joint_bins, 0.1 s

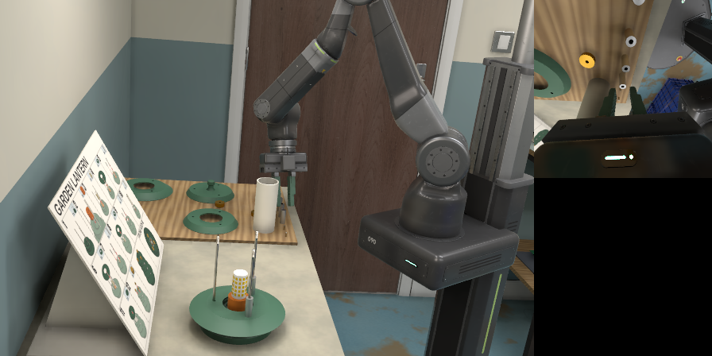R joints 48 40 103 23 51 42, 302 -261 886, 11 34 -93, -95 30 0, 24. Torso joints 483. Base. Camera 1223 917 1478, -56 -76 -34, -82 56 9

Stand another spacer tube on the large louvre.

128 130 128 129 126 127 56 128 128 128 128
